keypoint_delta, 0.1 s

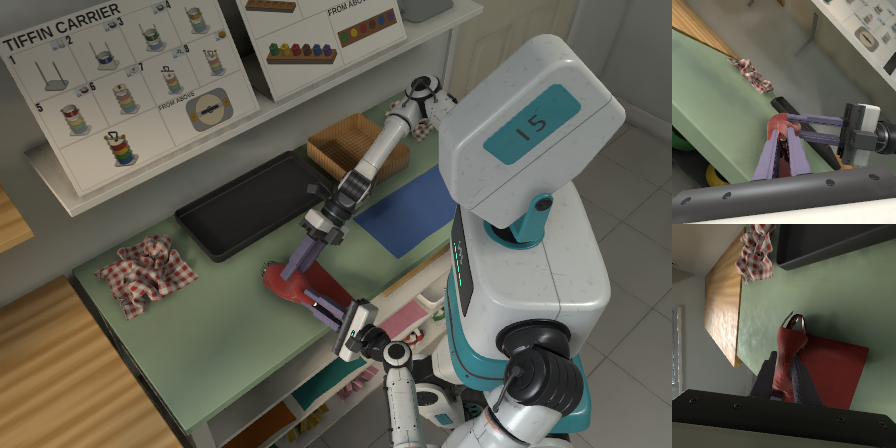R -102 1108 846, -58 65 -50, 49 76 42, 26. L -56 1112 784, -73 11 68, 34 -80 50, 14. Base. Camera 1942, 0 74 67, 100 0 0

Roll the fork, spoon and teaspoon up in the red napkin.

R509487509499499500504505504 L499503498499504497505489507 B500500500
